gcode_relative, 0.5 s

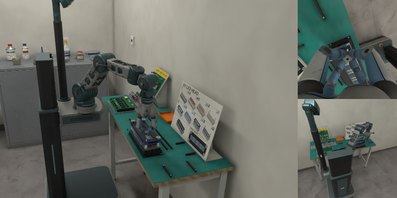R 300 -554 139, 1 0 -100, -39 92 -1, 17, tips 0 -17 156, 18 0 157, 0 19 157, -19 0 157. Base. Camera -122 -1736 792, 32 88 -36, 94 -33 3

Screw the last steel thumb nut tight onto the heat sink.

G91 G1 X0.1 Y-0.8 Z-16.2 A0.0 B0.0 C0.0 S2.5
